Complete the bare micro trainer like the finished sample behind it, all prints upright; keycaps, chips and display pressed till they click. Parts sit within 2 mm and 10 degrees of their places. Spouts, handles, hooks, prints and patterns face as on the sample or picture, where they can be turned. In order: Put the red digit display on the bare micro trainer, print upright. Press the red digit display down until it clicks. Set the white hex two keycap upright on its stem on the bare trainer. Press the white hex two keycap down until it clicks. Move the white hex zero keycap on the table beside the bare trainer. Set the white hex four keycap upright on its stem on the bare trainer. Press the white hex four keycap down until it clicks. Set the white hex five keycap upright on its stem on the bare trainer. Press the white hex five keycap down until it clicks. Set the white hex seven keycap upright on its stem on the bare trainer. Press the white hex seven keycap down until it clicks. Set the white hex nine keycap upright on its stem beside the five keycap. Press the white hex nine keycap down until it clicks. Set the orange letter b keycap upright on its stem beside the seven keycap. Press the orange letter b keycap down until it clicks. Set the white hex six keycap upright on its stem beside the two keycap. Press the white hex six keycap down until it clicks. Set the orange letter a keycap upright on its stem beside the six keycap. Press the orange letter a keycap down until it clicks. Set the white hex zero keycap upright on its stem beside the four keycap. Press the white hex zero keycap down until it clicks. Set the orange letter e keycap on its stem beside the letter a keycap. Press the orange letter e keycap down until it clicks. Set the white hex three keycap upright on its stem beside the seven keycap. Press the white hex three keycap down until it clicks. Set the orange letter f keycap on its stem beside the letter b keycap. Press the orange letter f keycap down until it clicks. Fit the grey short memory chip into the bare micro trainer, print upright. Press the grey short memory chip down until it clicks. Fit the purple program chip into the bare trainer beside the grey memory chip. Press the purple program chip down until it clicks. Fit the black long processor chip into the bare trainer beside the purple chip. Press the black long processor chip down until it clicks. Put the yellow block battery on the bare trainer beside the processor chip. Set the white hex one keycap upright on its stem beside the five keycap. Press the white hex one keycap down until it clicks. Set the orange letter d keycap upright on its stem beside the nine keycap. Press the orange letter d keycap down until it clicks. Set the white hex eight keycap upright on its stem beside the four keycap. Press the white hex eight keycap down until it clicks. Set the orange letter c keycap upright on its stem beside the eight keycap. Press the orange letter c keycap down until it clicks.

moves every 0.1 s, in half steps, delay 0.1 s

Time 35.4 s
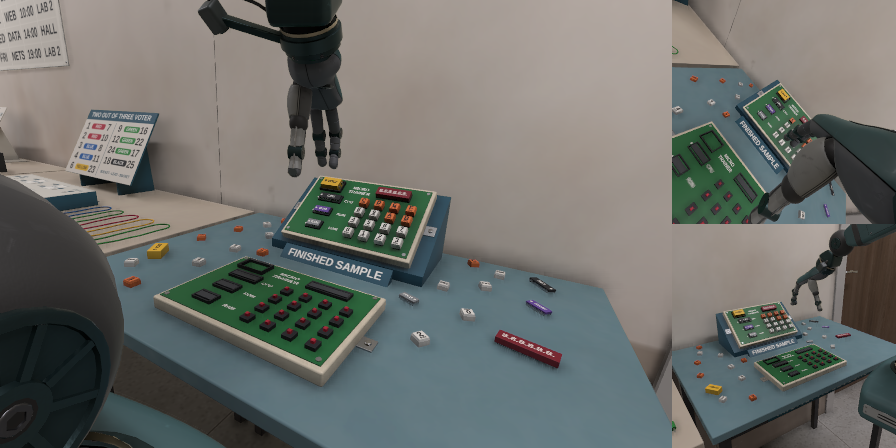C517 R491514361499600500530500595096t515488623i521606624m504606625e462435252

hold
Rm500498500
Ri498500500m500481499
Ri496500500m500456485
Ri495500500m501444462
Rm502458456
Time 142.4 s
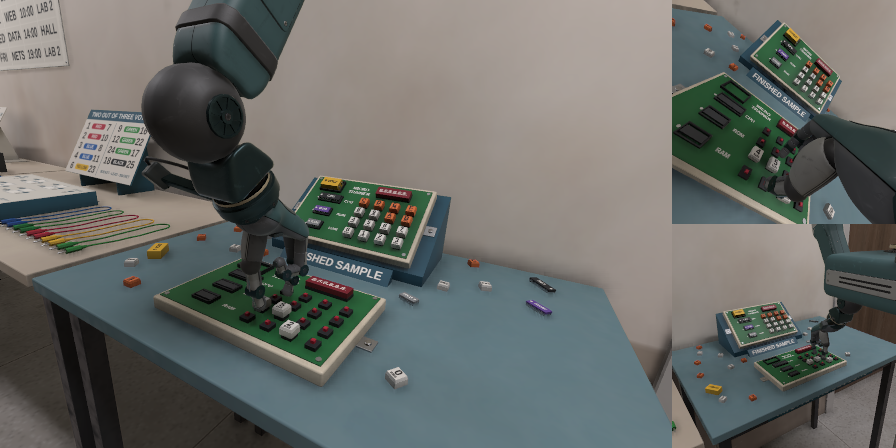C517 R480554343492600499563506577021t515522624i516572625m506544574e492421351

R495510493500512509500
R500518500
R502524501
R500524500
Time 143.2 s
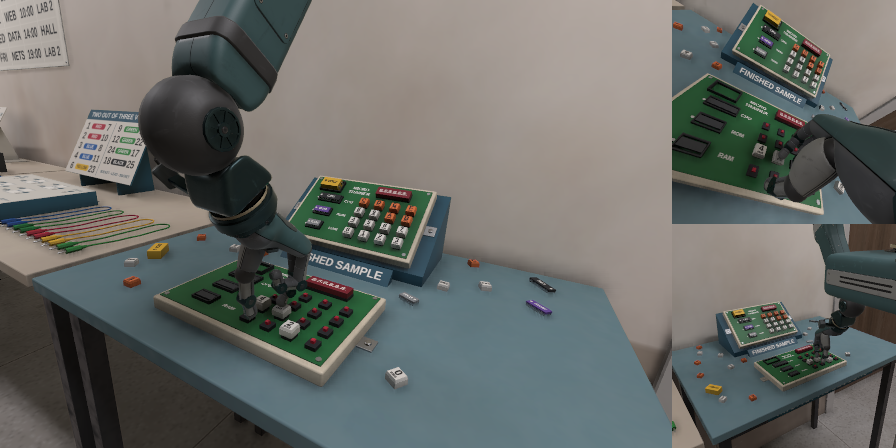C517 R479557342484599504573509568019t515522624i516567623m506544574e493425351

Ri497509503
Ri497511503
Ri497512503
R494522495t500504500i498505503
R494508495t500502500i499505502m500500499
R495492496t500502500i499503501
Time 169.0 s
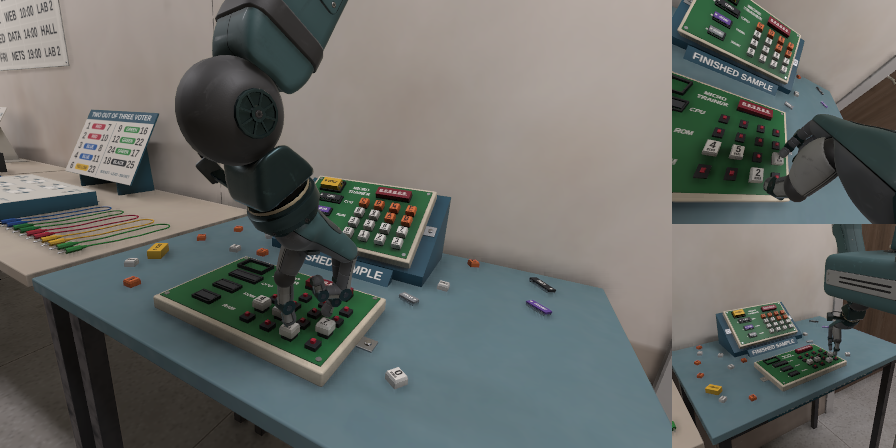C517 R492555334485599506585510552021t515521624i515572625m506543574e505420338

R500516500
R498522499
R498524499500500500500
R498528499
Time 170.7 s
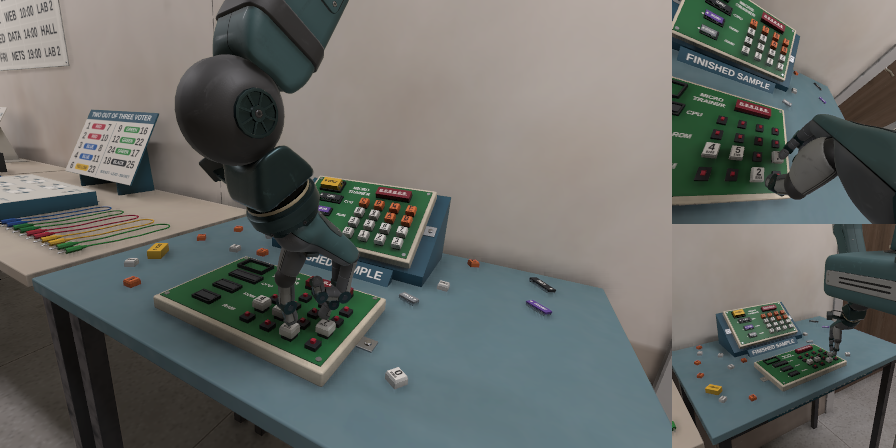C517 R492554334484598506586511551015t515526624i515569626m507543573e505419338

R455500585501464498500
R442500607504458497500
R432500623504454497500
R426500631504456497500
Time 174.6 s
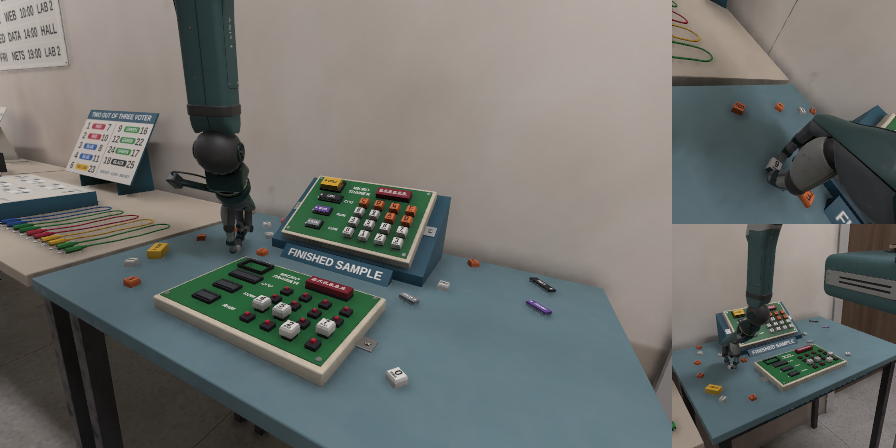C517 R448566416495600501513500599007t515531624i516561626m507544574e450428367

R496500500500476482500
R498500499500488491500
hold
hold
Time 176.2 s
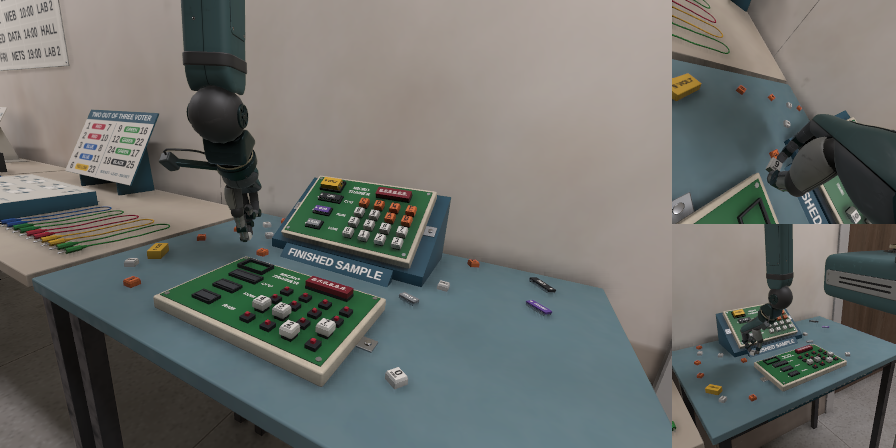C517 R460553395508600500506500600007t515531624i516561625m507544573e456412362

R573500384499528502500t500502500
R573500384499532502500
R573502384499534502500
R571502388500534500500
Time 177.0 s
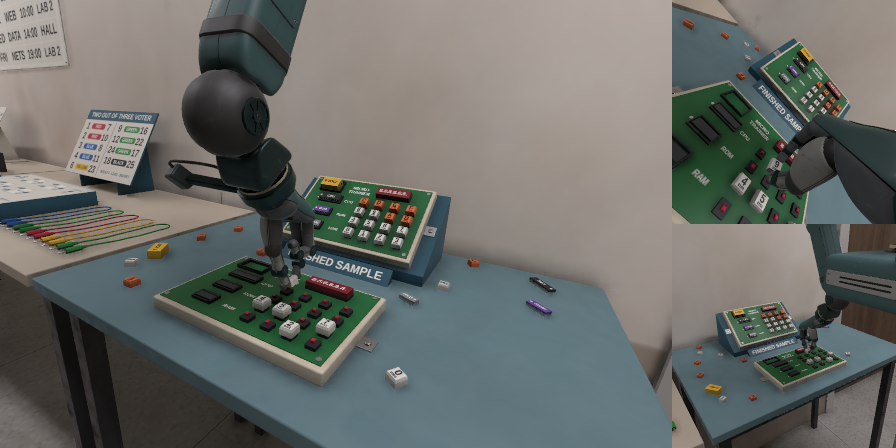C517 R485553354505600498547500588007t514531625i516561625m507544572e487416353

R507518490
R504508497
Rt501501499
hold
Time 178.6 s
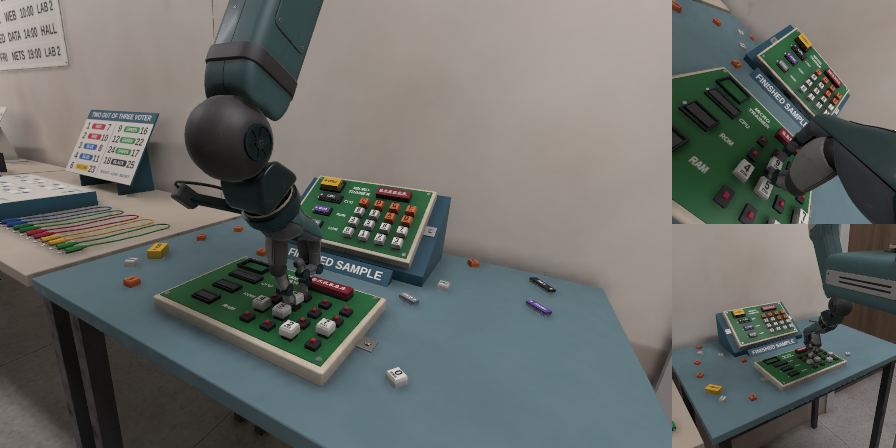C517 R487558352504600498550500586005t515533623i515562625m507544573e491423352

R503502504i500499500
R503496504t500499500i500501500
R502486501501502503500t500497500i500504500
R495478493502514510500t500496500i500506500
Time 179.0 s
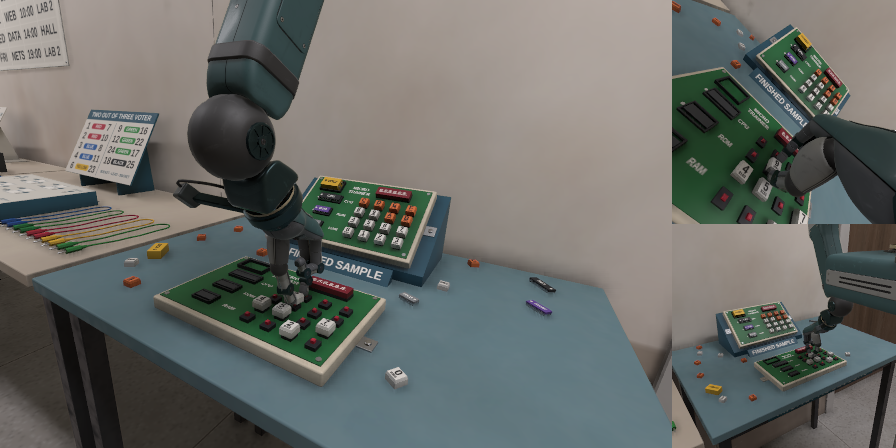C517 R487558352504600497550500586007t515531624i515562626m507544572e491422352

R486476482503528521500t500492500i500509500m500500501
R481486475504538529500
R479496474504540529500t500495501
R486504482502528519500t500497501m500500501
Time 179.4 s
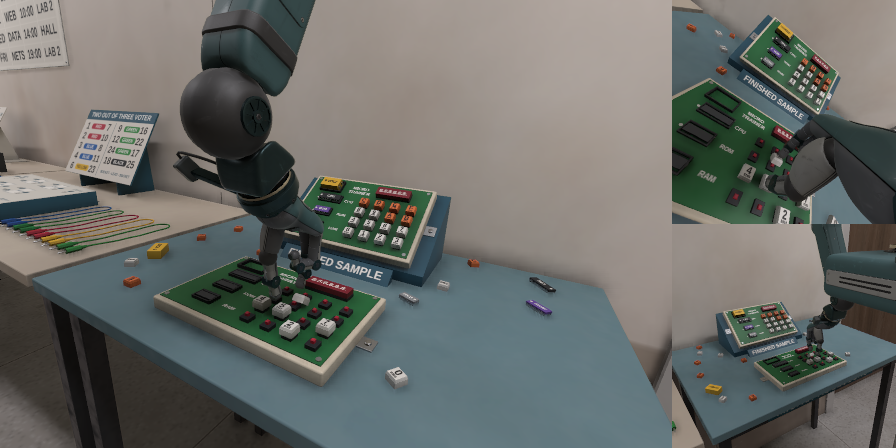C517 R484554349489599501567507574018t515524624i516571625m507544573e491417350

R495510491
R501518498499502502500
R500522500
R500522500
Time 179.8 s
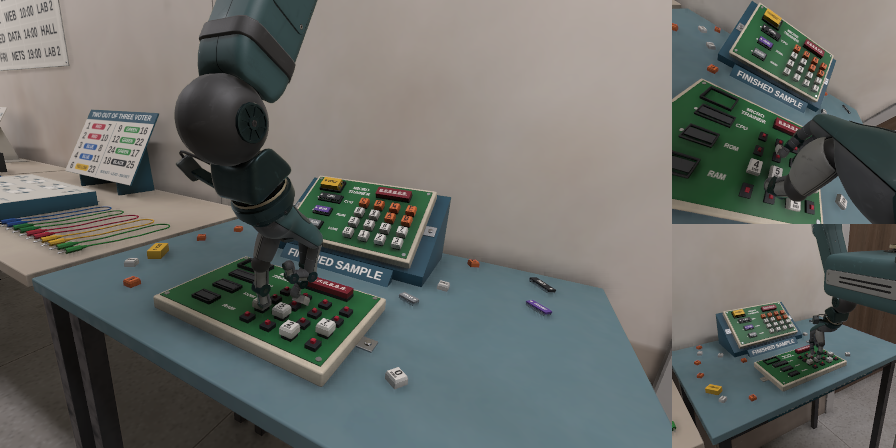C517 R482557347483598502572511568021t515522625i516572625m507544574e492419350

R500518500
R500516500i499503501
Ri499504501
Ri499506502
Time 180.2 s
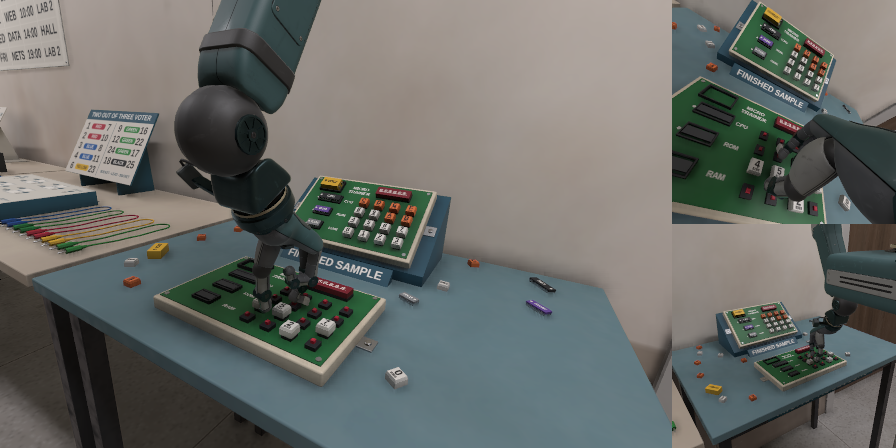C517 R483558348484599503572509568019t515522625i516567624m507544574e492422351

Ri498508502
hold
Ri498510502
hold
R497520496i498511502
R498524499i498512502
Ri498513502
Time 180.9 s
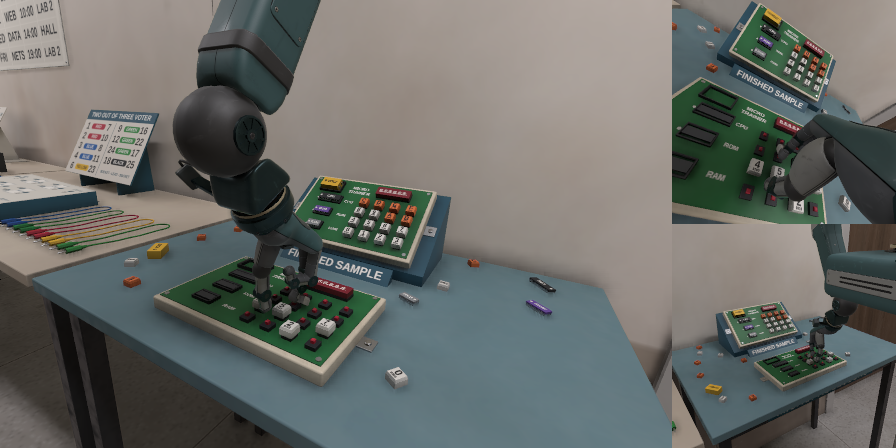C517 R483558348484599504572509568019t515522625i516567625m507544574e492422351

Ri498514502
R497524496i498516502
Ri498517502
Ri498518502
Ri498519502
Ri497519501
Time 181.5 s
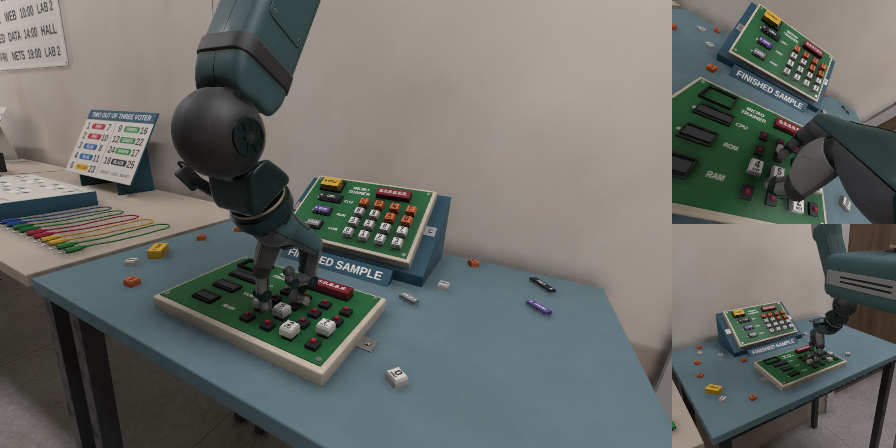C517 R483558348485599505572508568019t515522625i516567625m507544574e492423351

R498526499i497520501
R498528499i497521501
R498528499i497521502
Ri497522502
Ri497523502
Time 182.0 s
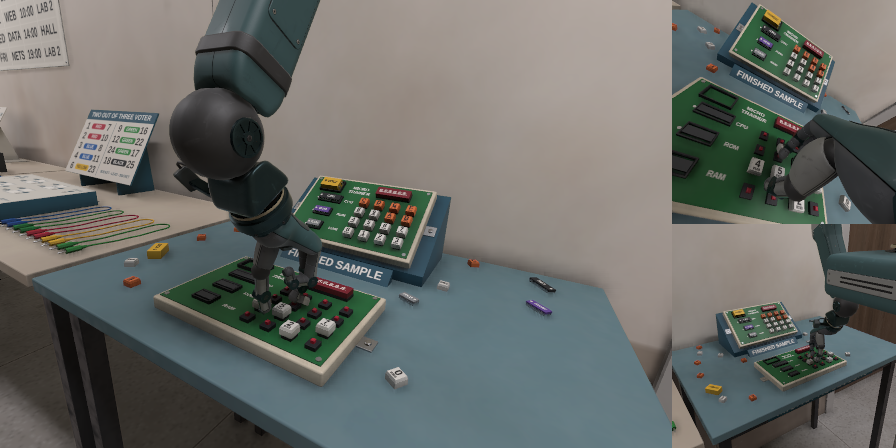C517 R483558348485599505572508569019t515522625i516568624m507544574e492423351

Ri497524502
hold
Ri496525501
hold
R500532500i496526501
Ri496527501
R500534500
hold
Ri496528501
Ri496529500
hold
Ri496530500
R500530500i496530500
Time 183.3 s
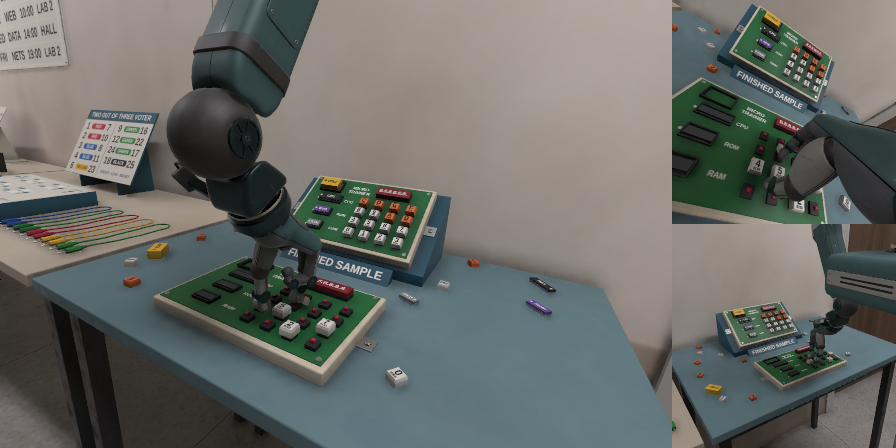C517 R483558347485599505572507569019t515522625i516568625m507544574e492423351

R500506500i496531500
R502484501
R506480505i497526498
R509482509
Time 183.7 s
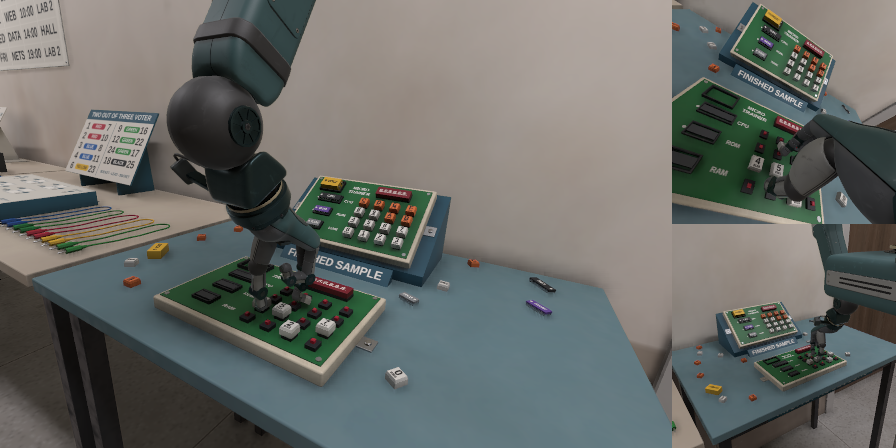C517 R482557346484599503572510568024t515522625i513577627m507544574e492421350

Ri499517497
R505502504i500507498
Ri502487501
Ri502481501
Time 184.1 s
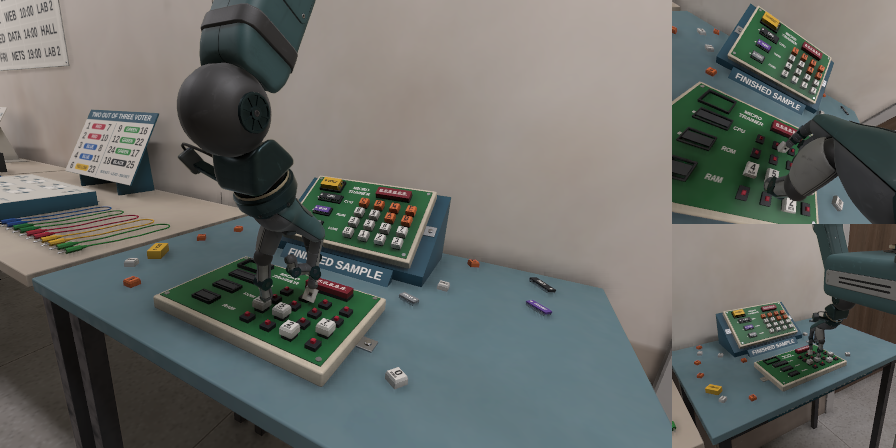C517 R483554348483599502572511568033t515522625i512596624m507544574e492417350

Ri502480501
R500502500i501486500
R500506500i501493500
R500512500
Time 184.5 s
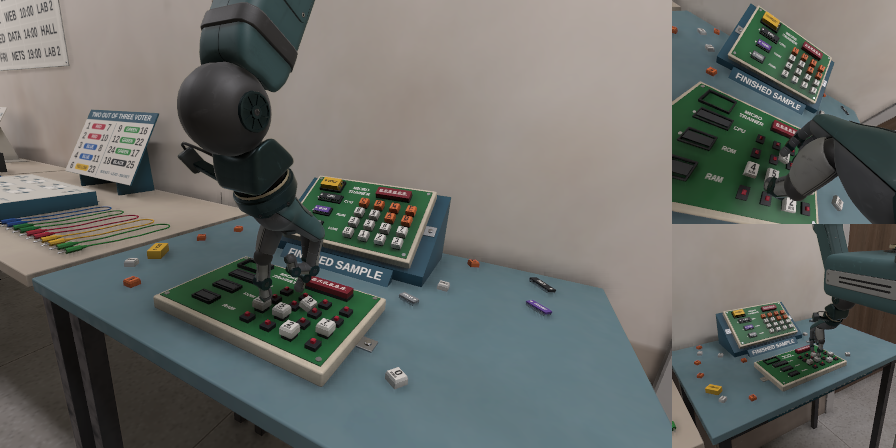C517 R483554348483599502572511568022t515522625i515574626m507544574e492417350

R500522500
R501532498
R501532498
R501528498
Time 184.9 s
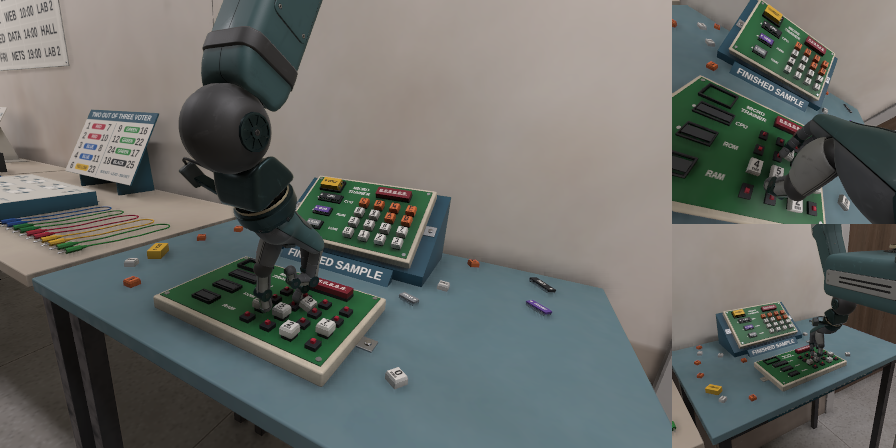C517 R483558348483599502572511568021t515522625i515572626m507544574e492421350

R497526496
hold
Ri499504502
Ri499505502
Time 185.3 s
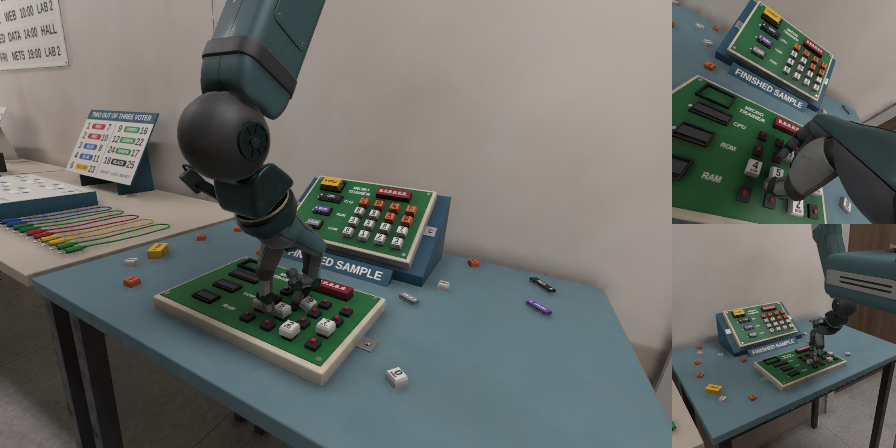C517 R484559348485599504572508568020t515522625i516569624m507544574e493423350

Ri499506502
Rt500500499i498507502
Rt500498499i498509502
R493522497i498510502
R495520496i498511502
R497514496i498512502
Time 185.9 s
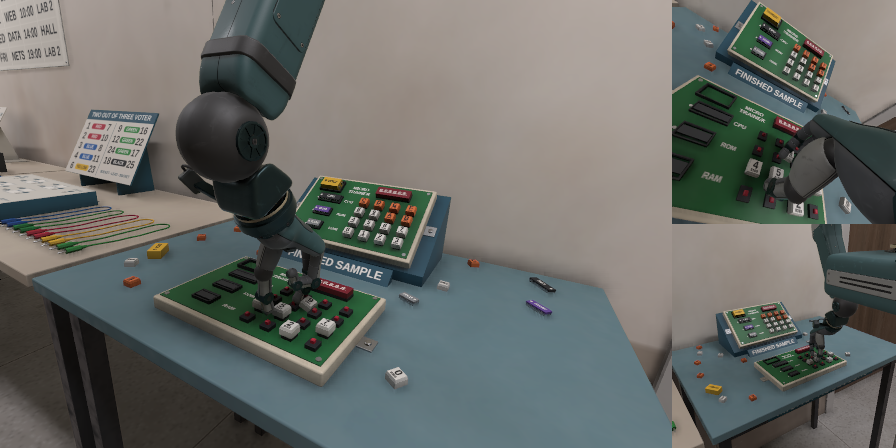C517 R484559348485599504572508569021t515520624i515569624m507544574e493423351

R500504496496502505500
R502490496t500500501i498510502
R508476497496500503500i498509501
R514476502495488493500
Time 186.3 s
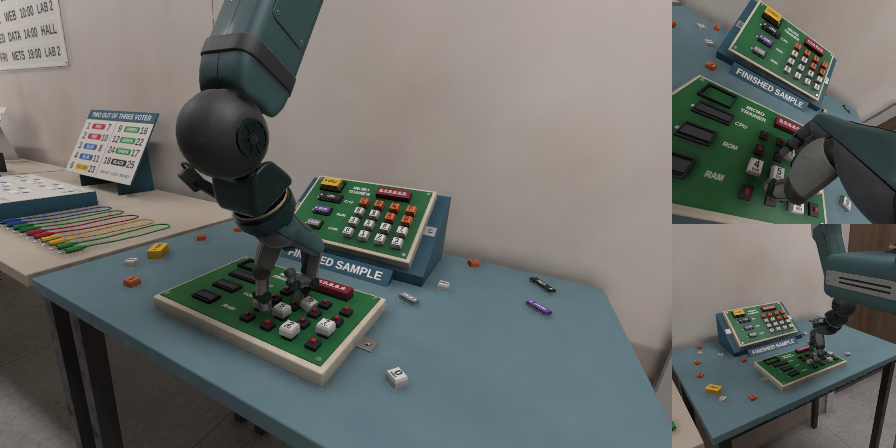C517 R483558348484599503572510568025t515520624i516575626m507544574e492422350

R521484508493472483500i498504500
R525494517491458473500i499498500
R524500520489452468500i501493499
R519502516491458473500
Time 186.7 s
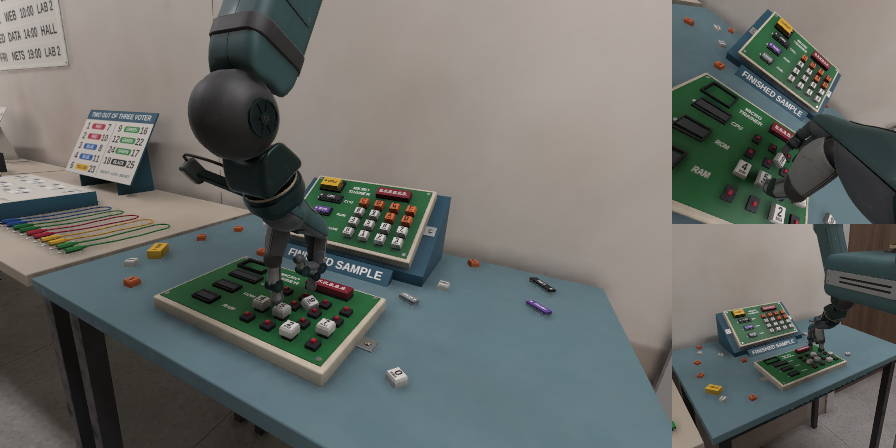C517 R487555349495600496561506579028t515520625i514581627m507544574e492417349

R514500509493472481500i501495499
R506500505496486489500
hold
R500500500500500500500
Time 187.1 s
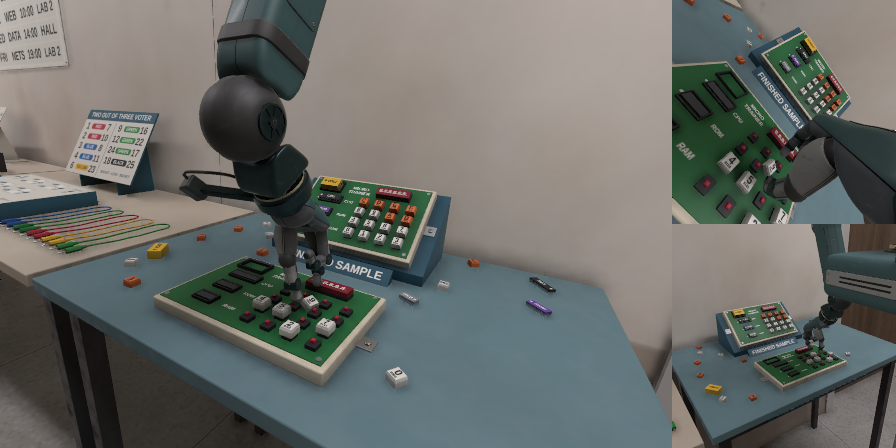C517 R491555351510599492542503591025t515520625i515574626m507544574e492417349

hold
hold
hold
R502492501t500506500i500494500
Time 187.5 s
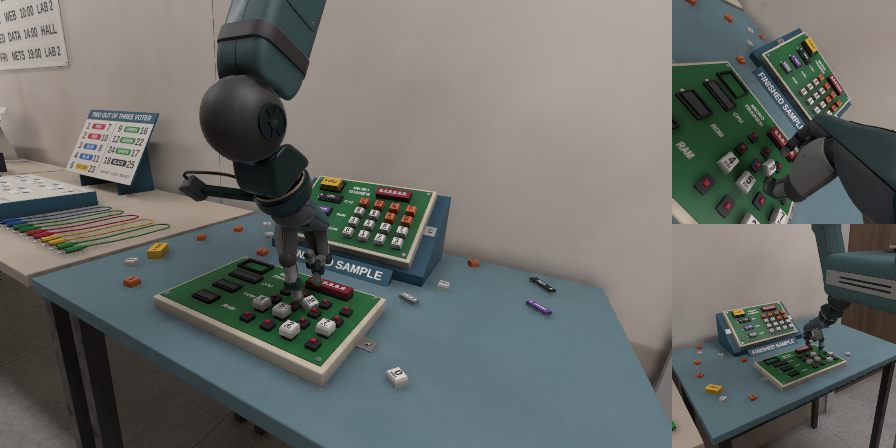C517 R491555351511599492542503591024t515520625i515574626m507544574e492417349

R503486504503500499500
R505490503504506502500i500494500
R504504500505514507500t500502499
R505514498508528515500t500502500
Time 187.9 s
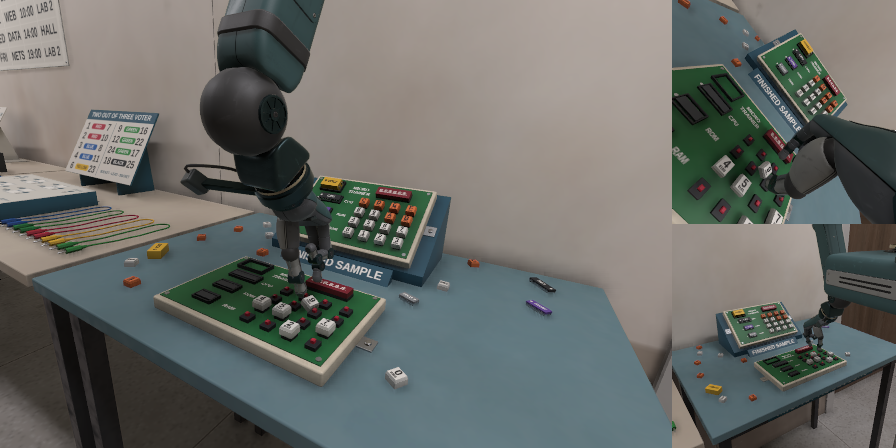C517 R491553352510599493545502589016t515525625i515568626m507544574e492415349

R508522497513538519500t500501500
R507526499513536519500
R504528497509526513500
R503522499
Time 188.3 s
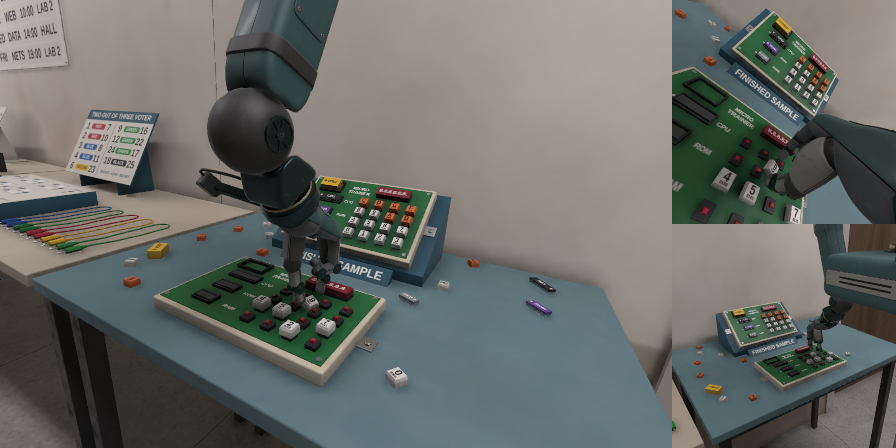C517 R492558352496600500564502577015t515526625i515567626m507544574e494419348

R501516498502504501500
R500508500
Ri500501500
hold
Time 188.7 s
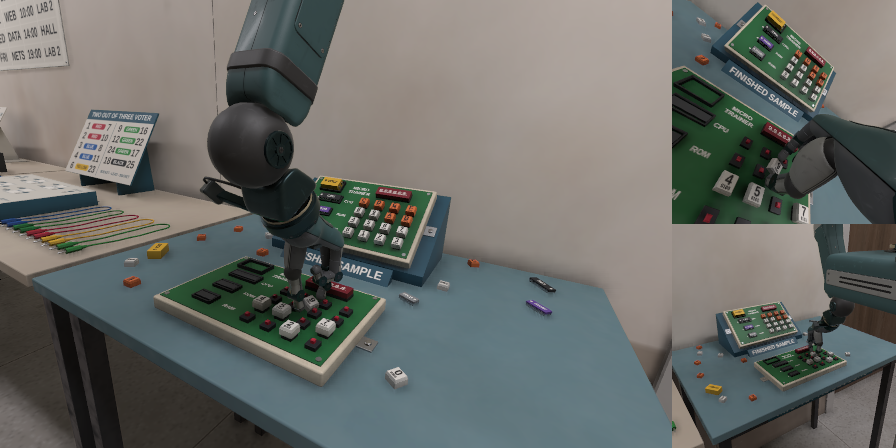C517 R492560352495600503567501575014t515526625i515566625m507544574e495423348

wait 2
R497504501496494498500t500506500i500497501
R496504500495490497500
Rt500506500i500495500
R496506500t500506500i501493500
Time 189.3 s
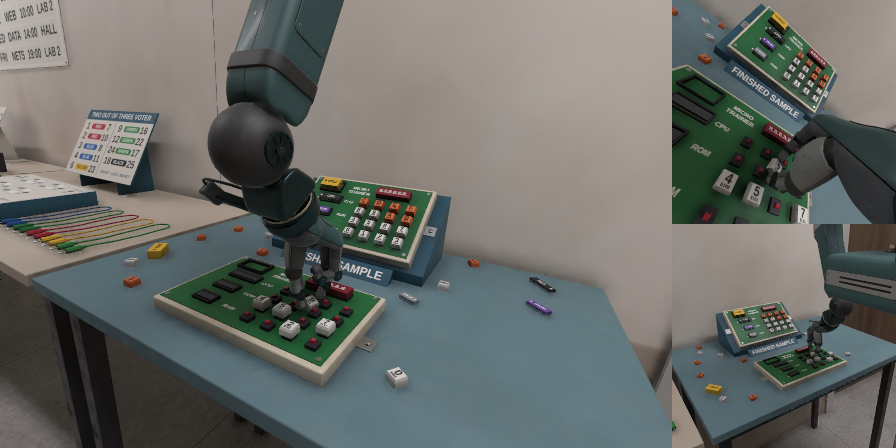C517 R492560352496600502565501576011t515529625i515566626m507544574e495423349

Rt500505500i501492500
Rt500501500i501493500
Rt500502499i500497499
Rm500500499
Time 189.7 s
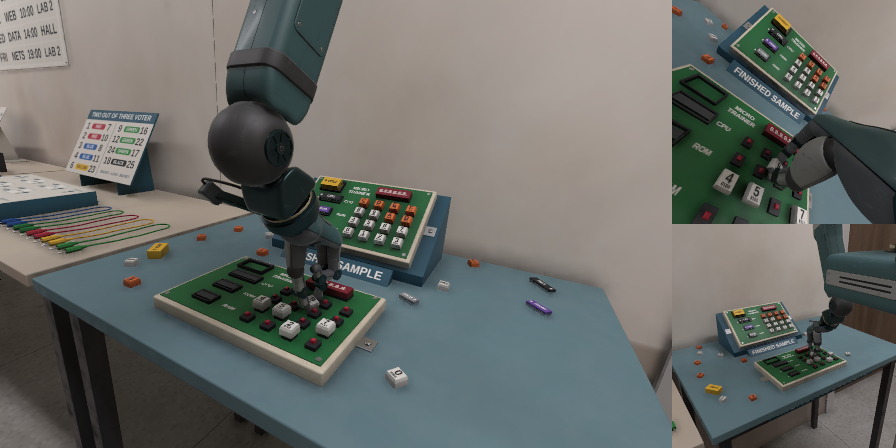C517 R492559352497600501564501577005t515533625i515562627m507544574e495422349

hold
hold
hold
Ri501496499m500500499
R498504499t501503499
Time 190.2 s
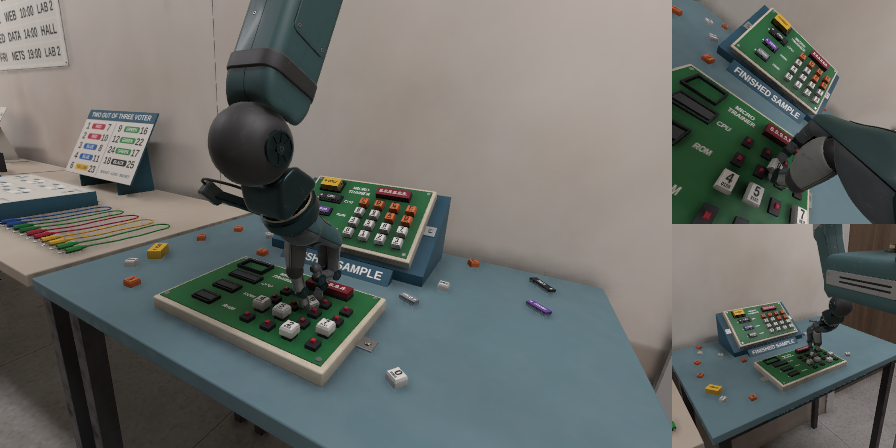C517 R492560352497600501564501577005t515533625i515562626m507544573e495423349

Rm500500498
R498500499
R498498499
hold
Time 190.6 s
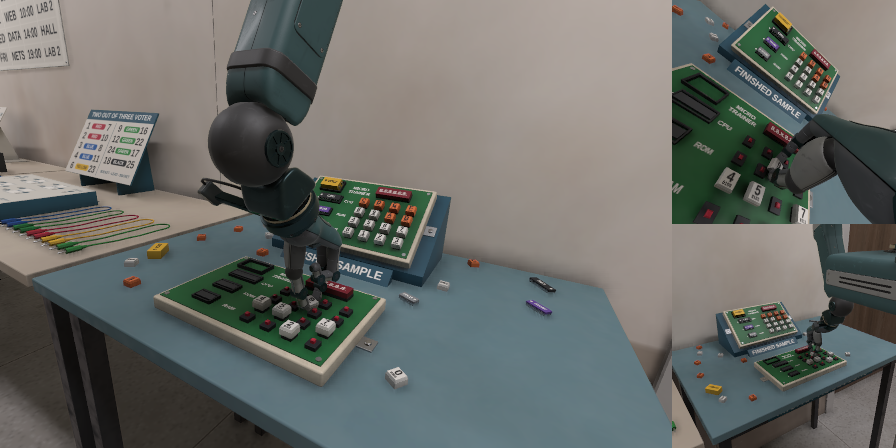C517 R492560352496600500563502577005t515533624i516562626m507544571e495423349

R500498500
R500494500
R500488500
R500484500
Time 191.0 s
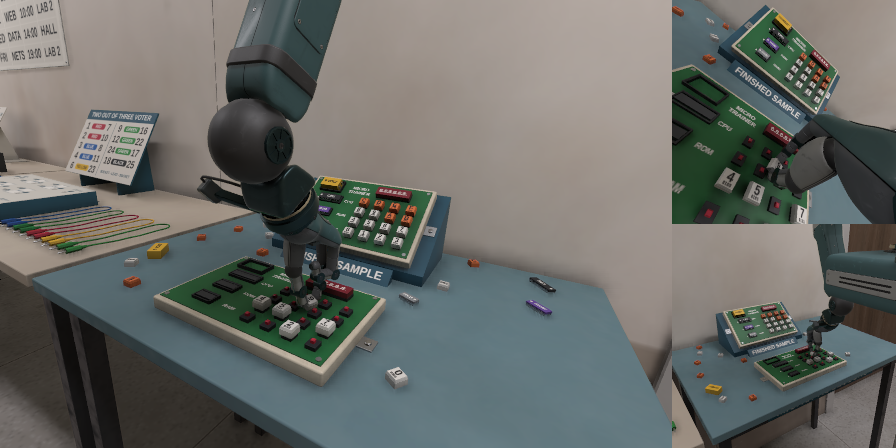C517 R492559352496600500563502577005t515533624i516562626m507544571e495422349

R500488500
hold
hold
hold
R510490498
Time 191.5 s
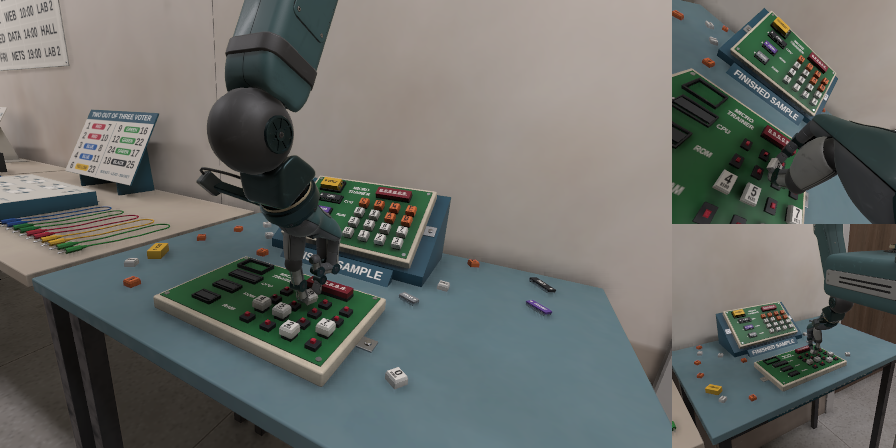C517 R492557352496600500563502577005t515533624i516562626m507544571e494419348

R523482498499504497500
R552484494497508496500
R580496490495512496500
R611502486495514493500
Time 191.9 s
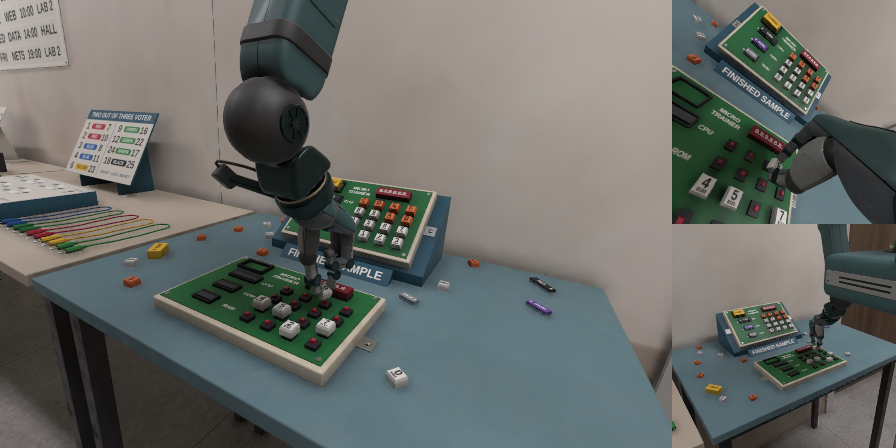C517 R499554351498600499566502575005t515533624i516562626m507544571e497416345

R623510484493514492500
R605532484494514495500
R576554485497512496500
R542554491
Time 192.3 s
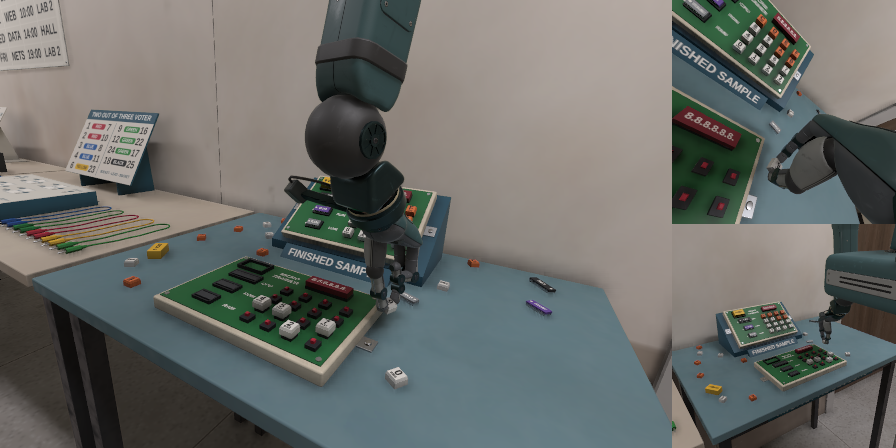C517 R519557349501600496573502569005t515533624i516562626m507544571e507416335

R518540495
R506522496
R501508498500500500500
hold
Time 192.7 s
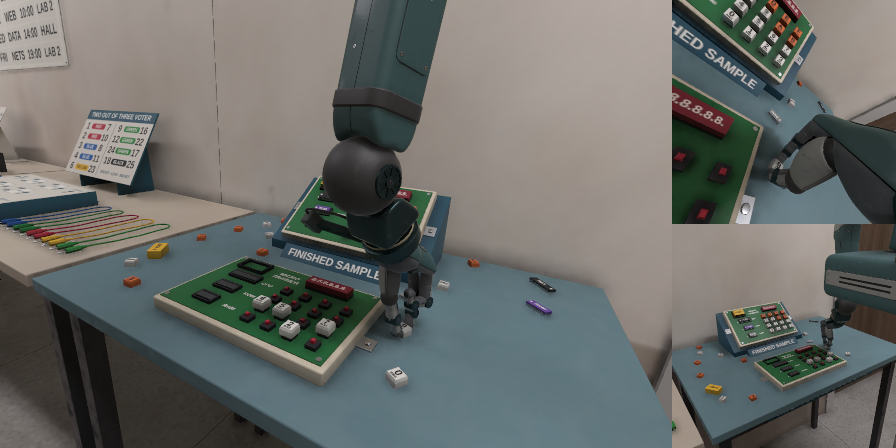C517 R524566348502600495575502567005t515533624i516561626m507544571e511425333

hold
hold
R500498500t500501500i500498500
R500496500t499500500i500499500
R500496500t500498500i500502500
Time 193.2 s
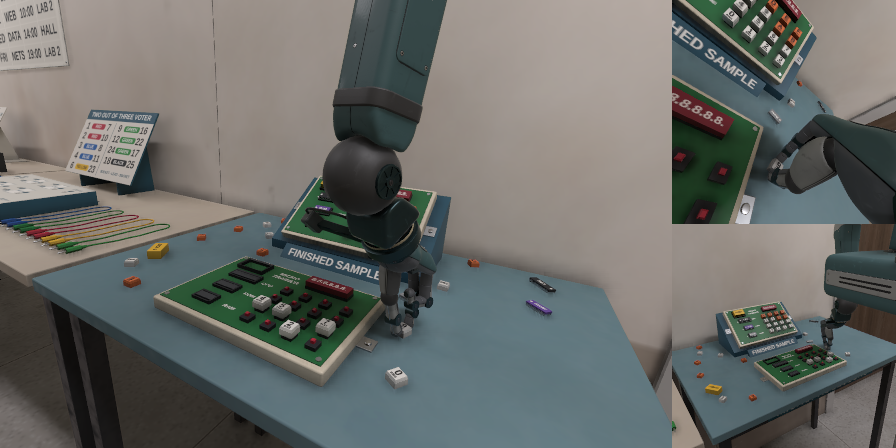C517 R524566348502600495575502567005t515533624i516562626m507544571e511425333

Rt500496500i500505500
R500502500t501493499i500508499m500500501
R500508500t500494500i499506499m500500502
Ri499503499
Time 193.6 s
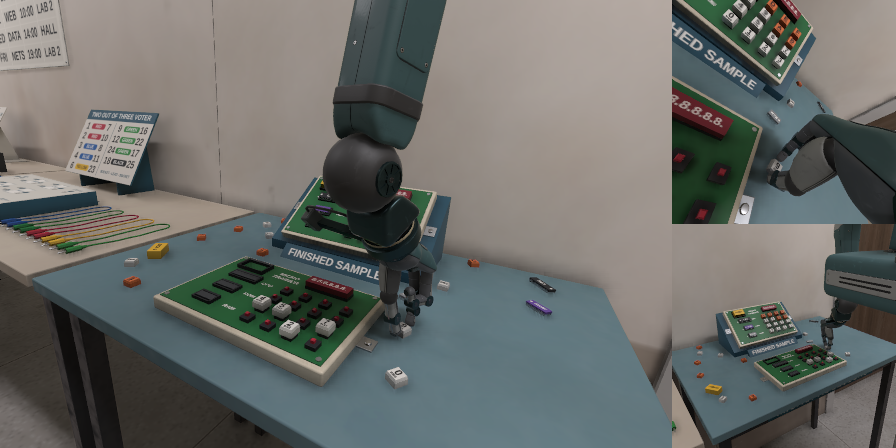C517 R524565348502600495575502567009t515530625i516564626m507544571e511424333

Rt500499500m499500502
Ri500499500
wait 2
R501500498503502499500t500504500i500496500
R502500496
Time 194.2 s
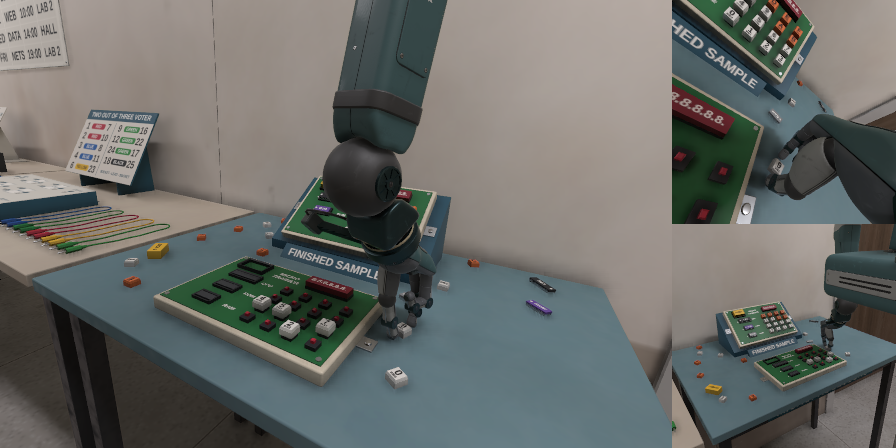C517 R524566348502600495575502567015t515526624i515568625m506544574e511425334

R502500496t500504500i500495500
Rt500504500i500495500
Ri500495500
Rt499503500i500495500
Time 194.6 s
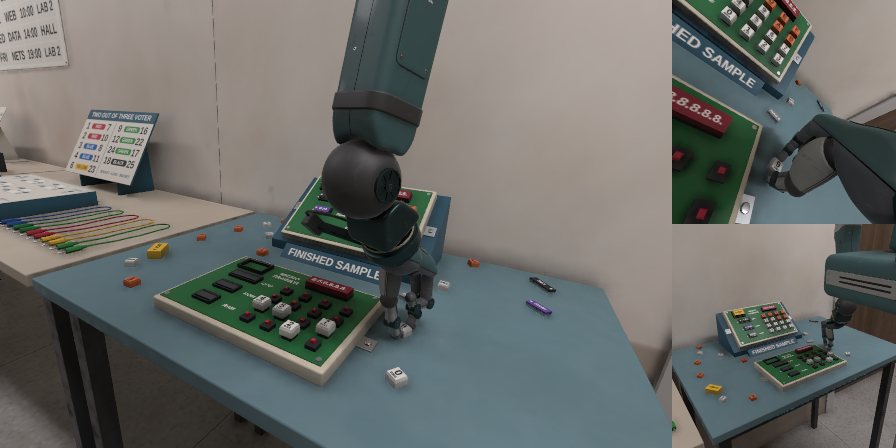C517 R525566347503600496575501566008t515530624i515563625m506544574e511425333

Rt499500500i500499500
Rm500500499
Rt501500499
Rt501502499i500498499
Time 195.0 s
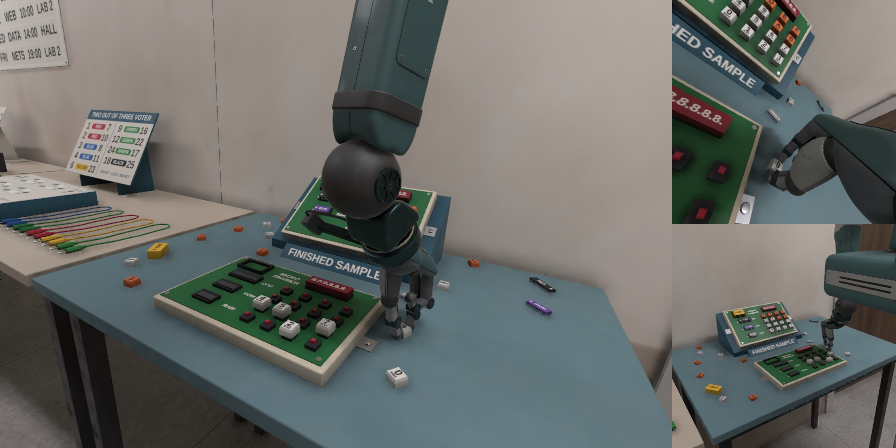C517 R525566347503600496575501566007t515531624i515561626m506544574e511425333

hold
R500498500m500500499
Rt500502500
R500496500i500499500
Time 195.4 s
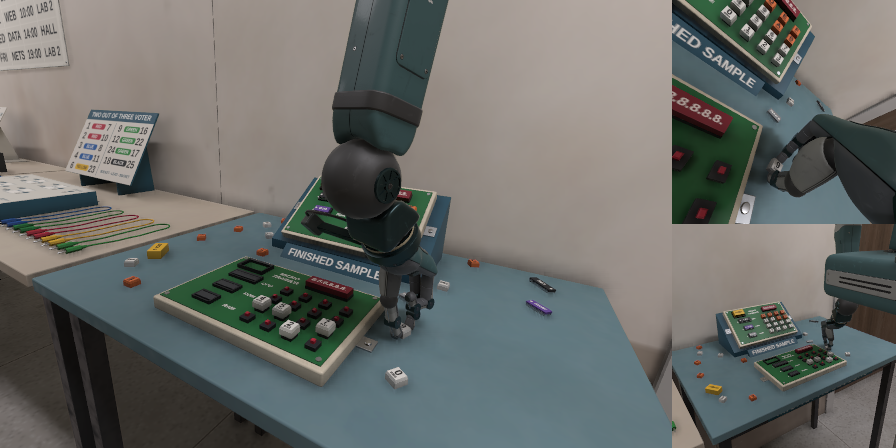C517 R525566347503600496575501566007t515531624i516561625m506544573e511425333

R498490499
R491470500
R479452503500496500500
R447440508500488500500
